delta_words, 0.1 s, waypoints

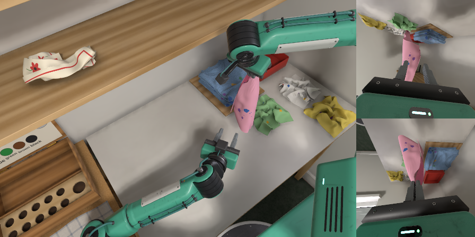R 195 557 558, 32 88 35, -74 0 67, 3. L 123 724 439, 40 26 88, -91 0 42, 41. Base. Camera 938, -5 81 58, 100 7 0

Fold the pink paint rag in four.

R right 12 tipnear 1 cw 9 close 2 L right 21 up 2 away 17 ccw 2 B500500500
